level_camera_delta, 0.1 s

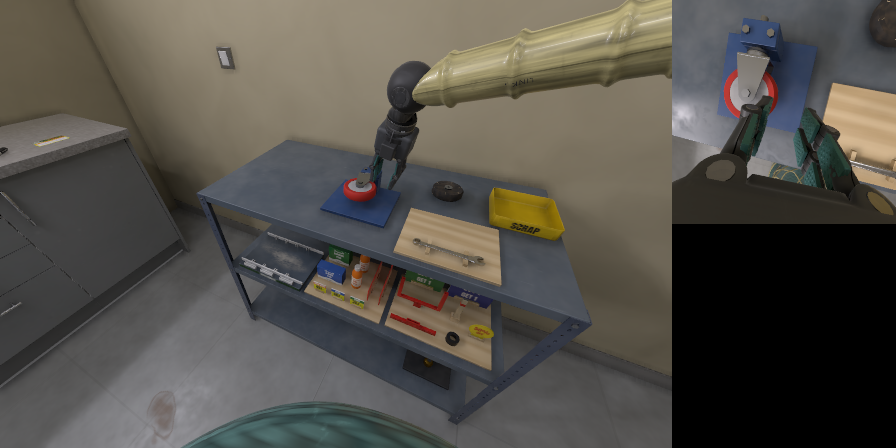R 132 317 582, -4 95 30, 85 19 -49, 40. Camera 467, 0 64 77, 100 0 0

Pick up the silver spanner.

R515502484505483494500
